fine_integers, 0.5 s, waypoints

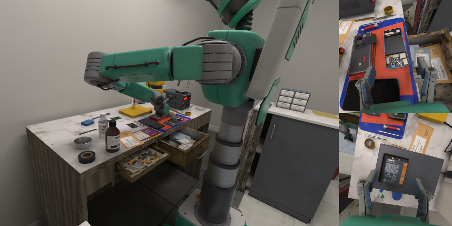R 567 -475 187, 0 31 -95, 100 1 0, 81. L 398 -67 56, 7 -72 -69, -100 -10 0, 93. Base. Camera -168 743 419, 54 -78 -32, -80 -59 10
56659,-47539,18748,-20401,-20599,-3235,8142,39753,-6673,5616,18409,-16703,7855,9308,0,0,0

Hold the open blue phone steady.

56679,-47412,18872,-20398,-20603,-3236,8142,39626,-6857,5418,18232,-16763,7939,9305,2,15,-3
